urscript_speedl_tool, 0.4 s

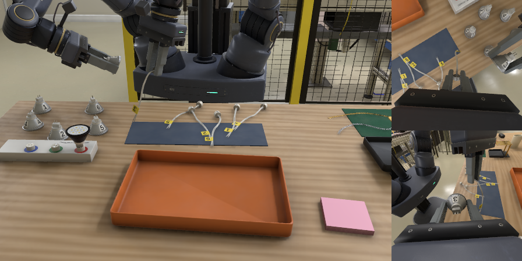R -210 317 920, 84 50 22, 25 0 -97, 48. L -100 316 888, -22 97 -8, -78 -13 61, 16. Camera 450, 0 48 88, 100 0 0

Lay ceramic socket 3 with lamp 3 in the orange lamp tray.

speedl(in_tool([0.076, 0.001, 0.131, 0.00, 0.00, 0.03]), a=5) # right
rq_move(166) # right
speedl(in_tool([0.002, -0.037, -0.095, -0.11, 0.24, 0.64]), a=5) # left
rq_move(255) # left
